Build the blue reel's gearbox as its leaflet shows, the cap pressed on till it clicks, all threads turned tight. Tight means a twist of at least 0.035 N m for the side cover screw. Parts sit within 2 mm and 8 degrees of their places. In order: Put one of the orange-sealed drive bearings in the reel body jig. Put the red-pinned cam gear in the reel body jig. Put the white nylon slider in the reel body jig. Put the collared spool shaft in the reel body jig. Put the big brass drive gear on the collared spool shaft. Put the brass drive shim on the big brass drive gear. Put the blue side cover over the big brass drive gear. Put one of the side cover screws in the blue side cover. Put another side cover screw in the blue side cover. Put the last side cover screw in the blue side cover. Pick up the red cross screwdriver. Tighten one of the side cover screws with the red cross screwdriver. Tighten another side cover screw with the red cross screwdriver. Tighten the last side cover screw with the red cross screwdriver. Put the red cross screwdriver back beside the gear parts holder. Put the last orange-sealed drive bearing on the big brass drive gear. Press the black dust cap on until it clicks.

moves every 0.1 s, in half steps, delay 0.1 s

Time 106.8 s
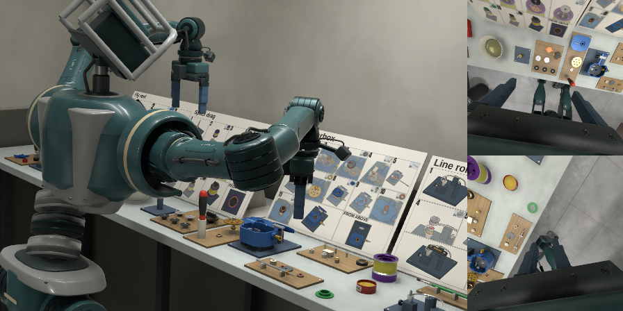C512 R539613624501600500485500401028e511569554 L471577750500600500565500424110e400537769

R514568576500544500500 L450500516e454514509
R514568576500544500500 L450500516e454516509
R513568573501544498500 L451500514e454516507
R511566565501542498500 L451500514e455518505
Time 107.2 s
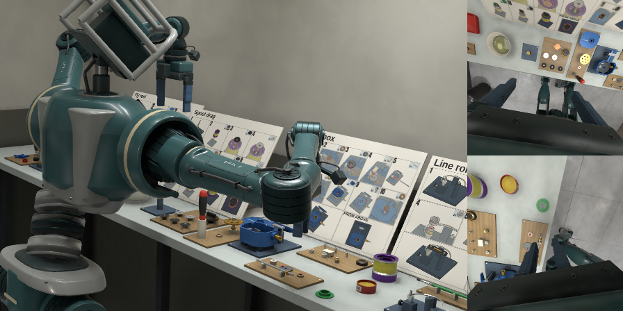C512 R543629640500600500454500411028e527587566 L460577754500600500565500424110e390540771

R511564554501538498500e524550547 L451500514e456520503
R509558540500532500500 L451500514e456522503
R507548528500524500500 L451500514e459522502
R504538515503518499500 L456500512
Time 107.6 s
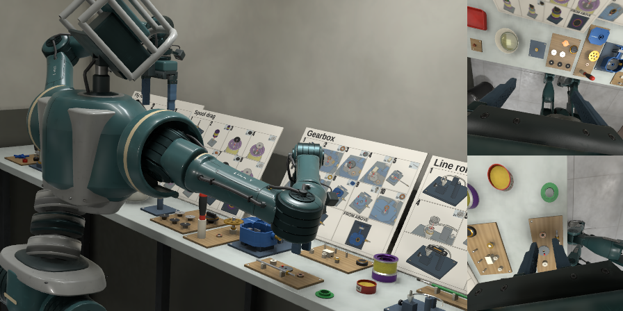C512 R545642651500600499432500427028e533599578 L449577757500600500565500424110e380544772

R501530507501514498500 L462500510
R501522503500508500500 L471500508
R502516501500504500500 L481500506
hold
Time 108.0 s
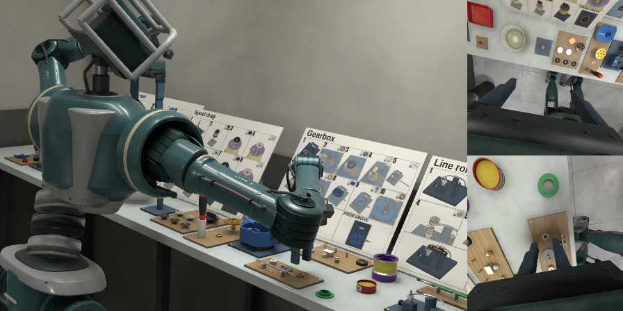C512 R545648652500600499426500433028e533602579 L442577759500600500565500424110e373549772

R500502500
L500500500
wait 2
R501508498
R501518494502502501500
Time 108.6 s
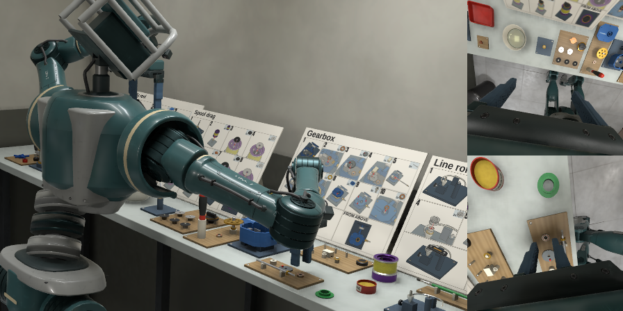C512 R545649652501600500425500433028e533602579 L441577760500600500565500424110e372549772

R501524494
R502526496
R500522500
R500516500
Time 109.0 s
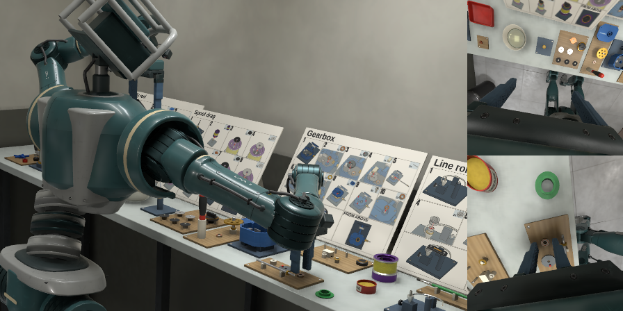C512 R546653651500600500425500434028e532602578 L441577760500600500565500424110e372549772

hold
hold
R500500500500500500481
hold
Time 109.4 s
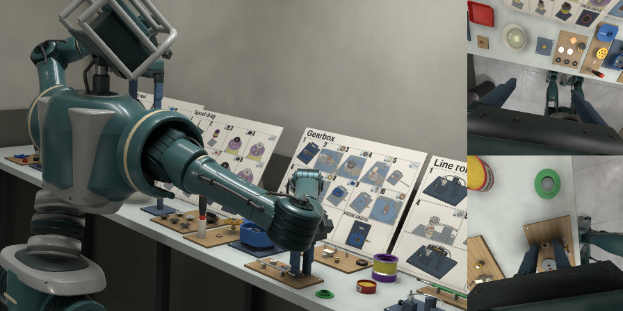C512 R546656651500600500425500434028e531603577 L441577760500600500565500424110e372549772

hold
hold
hold
hold
R500482500
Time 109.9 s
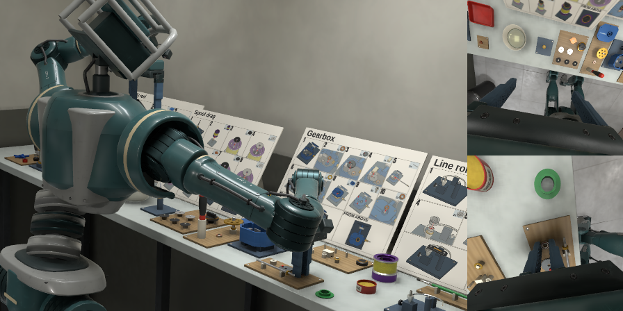C512 R546656651500600500425500434016e531603577 L441577760500600500565500424110e372549772

R499464502
R497452505
R495448515
R483452540
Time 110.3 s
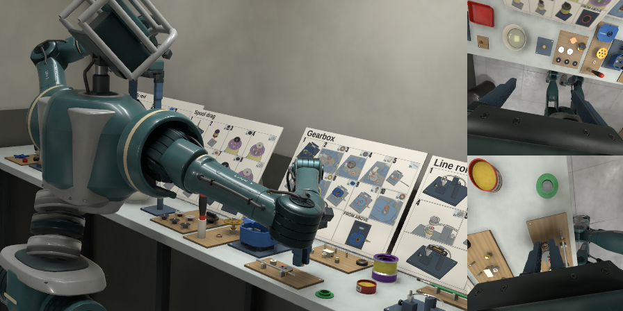C512 R545648652500600500425501434016e532602578 L441577760500600500565500424110e372549772

R471458564e530518570
R463464582e538500587
R459470589e537486593
R456478594e533476598
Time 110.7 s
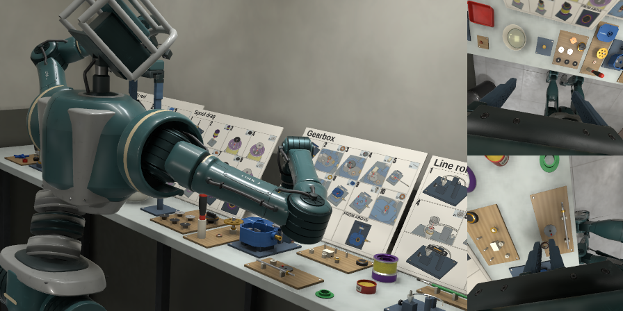C512 R539639667500600500425500434016e538603592 L441577760500600501565500424110e372550772

R456486594e526468597
R457492593e518468595
R459496589e510470594
R464502578e502480583
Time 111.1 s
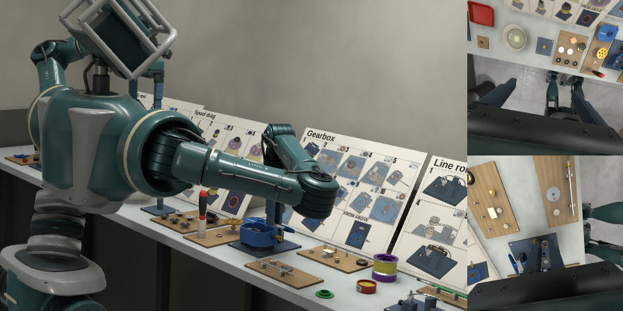C512 R530636688500600500425500434016e545597613 L441577760500600501565500424110e372549772

R472506562
R483516540
R491522522
R496520509501500498500
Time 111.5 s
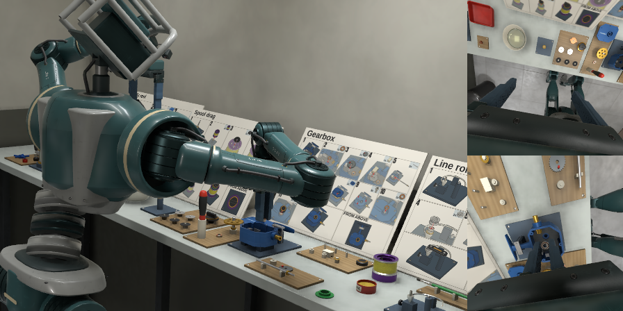C512 R525638699500600500425500434016e545595628 L441577760500600500565500424110e372549772

R499514502
hold
hold
hold
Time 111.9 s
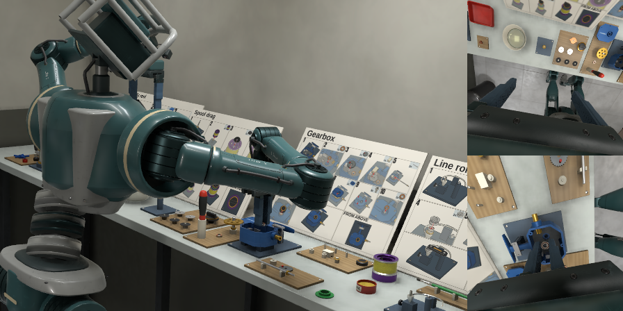C512 R524641700501600501425501434016e544597628 L441577760500600500565500424110e372550772

R500500500
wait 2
R498502499
R499506497501502503500
R500510496
R500510496
R498510499
